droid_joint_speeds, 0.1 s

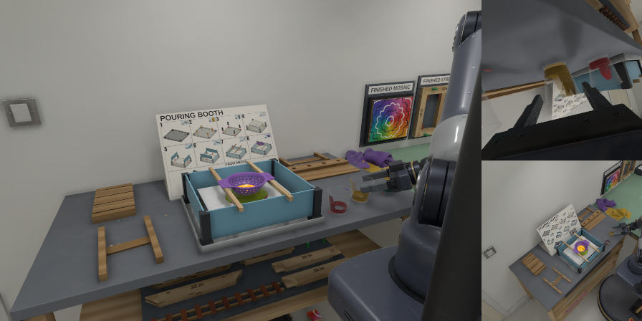R joints 53 51 106 72 73 24, 424 -145 60, 64 67 -38, -73 69 0, 80. Torso joints 499. Base. Camera -238 467 443, 90 -28 -34, -31 -95 -4

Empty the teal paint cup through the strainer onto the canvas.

[0.15, -0.24, -0.16, -0.22, 0.20, 0.36, 0.24, -0.001, 0.000, 0.000, 0.00]
